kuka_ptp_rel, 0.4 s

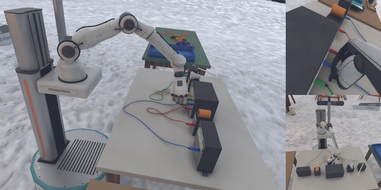R joints -18 59 71 -59 67 122, 773 105 33, 25 10 -96, -2 -99 -11, 0, tips 22 55 153, 26 75 156, 10 64 89, -15 61 80, -31 59 73. Torso joints 541. Base. Camera 568 -986 716, -6 86 -51, 99 12 8

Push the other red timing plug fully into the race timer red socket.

PTP_REL {A1 -0.17, A2 -1.02, A3 2.09, A4 -0.18, A5 -0.95, A6 1.57}
SET_thumb({thumb_x -1.2, thumb_y -5.8, thumb_z 5.1})
SET_index({index_x -1.9, index_y 5.2, index_z 5.8})
SET_middle({middle_x 0.0, middle_y 0.0, middle_z -0.9})
SET_ring({ring_x 0.3, ring_y 0.5, ring_z -1.6})
SET_little({little_x -1.0, little_y 1.4, little_z -1.4})
SET_base({forward 0.3, left 0.0, turn_left 0.00})
